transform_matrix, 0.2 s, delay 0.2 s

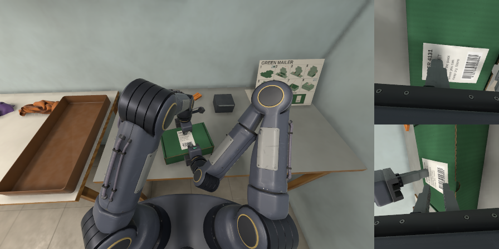R 376 -14 117, 82 23 -53, -51 -14 -85, 22. L 480 13 93, 0 0 -100, -96 -27 0, 0. Base. Head 0 52. Camera 47 0 721, 61 0 -79, 0 -100 0
right matrix: 0.264 -0.508 0.820 0.376 -0.965 -0.137 0.225 -0.014 -0.002 -0.850 -0.527 0.117; gripper: 0.022
left matrix: 0.271 -0.962 0.003 0.480 -0.962 -0.271 -0.001 0.013 0.002 -0.002 -1.000 0.093; gripper: 0.000
base: 0.000 0.000 0.000
head: 0.001 0.909

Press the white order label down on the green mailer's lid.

right matrix: 0.263 -0.635 0.726 0.395 -0.965 -0.173 0.197 -0.068 0.000 -0.753 -0.658 0.157; gripper: 0.033
left matrix: 0.271 -0.963 0.004 0.458 -0.963 -0.271 -0.001 0.006 0.002 -0.003 -1.000 0.098
head: 0.001 0.907
